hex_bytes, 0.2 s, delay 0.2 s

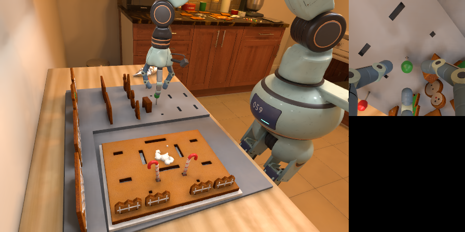R -27 353 719, -1 100 0, -80 0 -60, 47, tips 0 -32 147, 27 16 147, -27 16 146. Base. Camera 447, 5 55 83, 100 -10 0

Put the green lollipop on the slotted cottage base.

8037F6899800800800DCB8008338017D37EC80281B7EC802800800800
